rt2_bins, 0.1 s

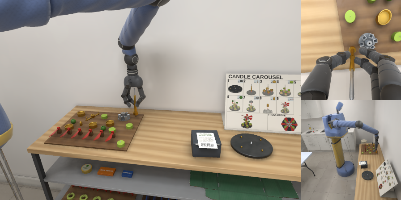R 872 -88 104, 1 0 -100, -10 100 0, 14, tips 0 -12 177, 15 32 178, -15 17 174. Base. Camera -92 -703 638, 80 43 -41, 45 -89 -5

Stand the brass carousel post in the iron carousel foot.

0 127 114 137 128 128 145 255 128 128 128 128 128 128 128 128 128 128 128 128
